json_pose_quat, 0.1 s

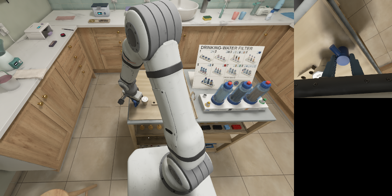R 479 169 47, 17 -12 -98, 58 81 0, 30. Base. Camera -2 143 702, 60 -6 -80, -10 -100 0
{"arm": {"position": [0.479, 0.169, 0.047], "rotation": [0.100, 0.305, 0.946, -0.032], "gripper": 0.030}, "base": [0.000, 0.000, 0.000]}

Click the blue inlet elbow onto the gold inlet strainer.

{"arm": {"position": [0.479, 0.169, 0.057], "gripper": 0.022}}
